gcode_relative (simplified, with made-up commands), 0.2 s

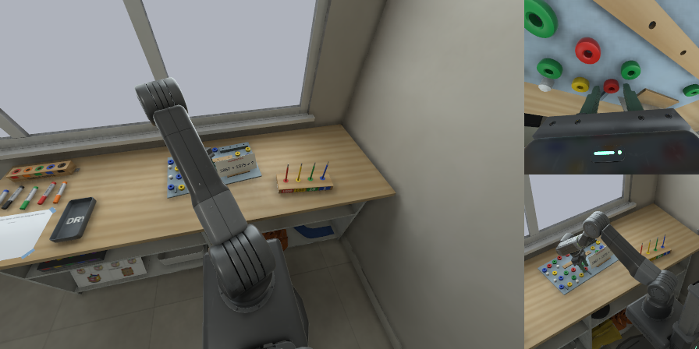R 591 105 29, -32 -28 -90, 66 -75 0, 42. Base. Head -11 49. Camera -91 -14 764, 64 -13 -75, -20 -98 0

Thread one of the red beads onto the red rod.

G91 G1 X0.5 Y-0.4 Z-3.8
